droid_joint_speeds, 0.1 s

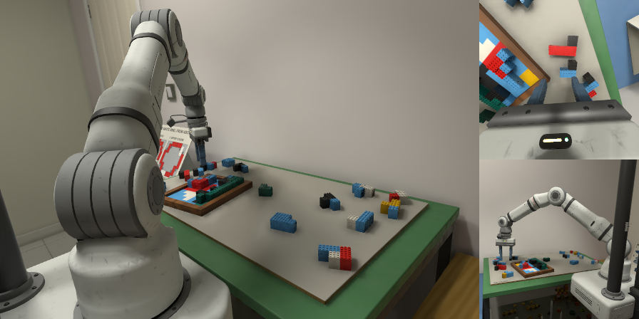R joints -46 49 72 0 60 70, 521 478 75, 0 0 -100, 40 92 0, 50. Torso joints 553. Base. Camera -61 -403 363, 63 73 -27, 74 -67 -8

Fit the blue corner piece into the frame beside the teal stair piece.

[-0.04, 0.17, -0.24, -0.04, 0.07, 0.31, 0.55, 0.001, 0.000, 0.000, 0.00]
